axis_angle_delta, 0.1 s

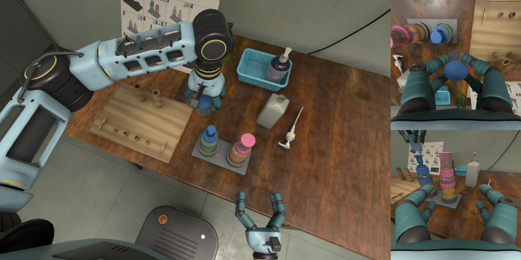R 325 -193 131, 94 33 -7, 33 -94 0, 82, tips 19 -49 131, 19 49 131, -19 49 131, -19 -49 131. L 501 39 242, -1 0 -100, 1 100 0, 19, tips 20 18 130, 19 -18 130, -19 -16 130, -19 18 130. Base. Camera 211 -41 711, 39 14 -91, 36 -93 1

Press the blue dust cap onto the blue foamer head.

right position: 0.0 0.0 0.0; rotation: -0.24 0.12 0.96 0.1; gripper: 8.2; thumb: 0.0 -0.1 0.0; index: 0.0 0.1 0.1; middle: 0.0 0.1 0.0; ring: 0.0 0.0 0.0
left position: -0.1 -3.9 0.7; rotation: -0.71 -0.70 -0.09 0.4; gripper: 0.4; thumb: -0.1 -1.8 -0.8; index: 0.0 3.0 -1.6; middle: 0.0 2.8 -1.5; ring: 0.0 -3.0 -1.6
base: 0.0 0.0 0.0
